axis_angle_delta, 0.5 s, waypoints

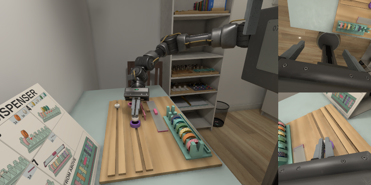R 603 -130 75, 15 81 -57, 98 -19 0, 6. L 365 175 391, 0 0 -100, 0 -100 0, 110. Camera 607 422 389, -4 -93 -37, -100 6 -4

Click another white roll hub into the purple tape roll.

right position: 0.0 0.2 -2.4; rotation: -0.28 0.16 -0.95 0.3; gripper: 0.0
left position: 0.0 -0.1 0.1; rotation: 0.25 -0.07 -0.97 0.1
